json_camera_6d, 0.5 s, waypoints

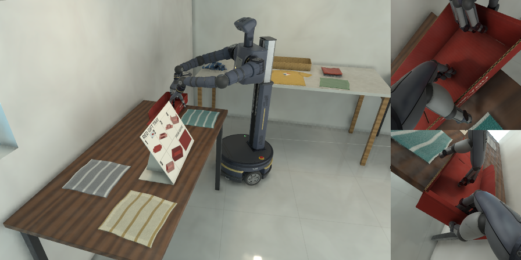R -146 -274 2248, 2 87 50, -28 48 -83, 7, tips 16 38 122, 21 60 125, 4 62 124, -12 63 121, -27 62 109. L -129 -184 2109, 22 89 39, 86 1 -51, 94, tips 15 7 124, 21 -101 126, 4 -102 125, -12 -102 122, -28 -100 105. Base. Camera 1703, -1 -87 -50
{"right": {"position": [-0.146, -0.274, 2.248], "rotation": [0.961, 0.125, -0.246, -0.276, 0.484, -0.831], "gripper": 0.007, "thumb": [0.016, 0.038, 0.122], "index": [0.021, 0.060, 0.125], "middle": [0.004, 0.062, 0.124], "ring": [-0.012, 0.063, 0.121], "little": [-0.027, 0.062, 0.109]}, "left": {"position": [-0.129, -0.184, 2.109], "rotation": [0.462, -0.448, 0.766, 0.860, 0.015, -0.510], "gripper": 0.094, "thumb": [0.015, 0.007, 0.124], "index": [0.021, -0.101, 0.126], "middle": [0.004, -0.102, 0.125], "ring": [-0.012, -0.102, 0.122], "little": [-0.028, -0.100, 0.105]}, "base": [0.000, 0.000, 0.000]}

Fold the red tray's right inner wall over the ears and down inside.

{"right": {"position": [-0.148, -0.273, 2.246], "rotation": [0.961, 0.123, -0.246, -0.275, 0.482, -0.832], "gripper": 0.000, "thumb": [0.015, 0.040, 0.122], "index": [0.020, 0.058, 0.124], "middle": [0.004, 0.062, 0.125], "ring": [-0.012, 0.063, 0.122], "little": [-0.027, 0.061, 0.109]}, "left": {"position": [-0.128, -0.180, 2.112], "rotation": [0.465, -0.452, 0.762, 0.855, 0.004, -0.519], "gripper": 0.096, "thumb": [0.015, 0.008, 0.125], "index": [0.021, -0.102, 0.125], "middle": [0.005, -0.108, 0.126], "ring": [-0.012, -0.102, 0.122], "little": [-0.028, -0.101, 0.104]}, "base": [0.000, 0.000, 0.000]}
